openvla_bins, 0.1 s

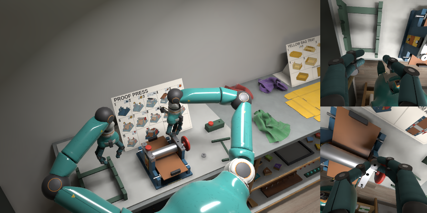R 67 134 1452, 0 77 64, 58 -52 63, 13, tips 0 -15 144, 12 16 146, -12 15 146. L -212 221 1252, 0 79 62, 90 -28 35, 42, tips 0 30 145, 12 -29 147, -12 -29 147. Base. Camera 1177, 0 -78 -63

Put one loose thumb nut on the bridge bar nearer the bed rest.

128 129 129 129 162 156 1 128 128 128 128 128 128 128 128 128 128 128 128 128 128 128 85 128 128 128 128 128 128 128 128 128 128 128 128
